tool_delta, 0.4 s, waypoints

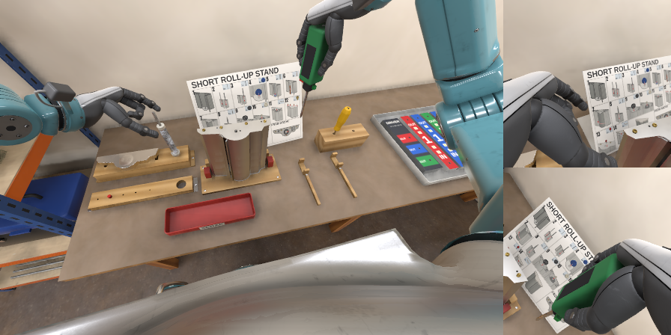R 137 216 416, 0 100 0, -54 0 84, 36, tips 16 20 124, 24 71 125, 6 71 125. L -232 305 335, 68 72 14, 20 0 -98, 50, tips 16 -2 124, 15 -91 125, 6 -43 74. Base. Camera 623, 0 84 55, 100 0 0

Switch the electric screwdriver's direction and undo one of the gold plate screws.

R646559483497500529486t503531491i498483495m499484493 L612493524500530500499t500499500i500500500m500500500 B500500500
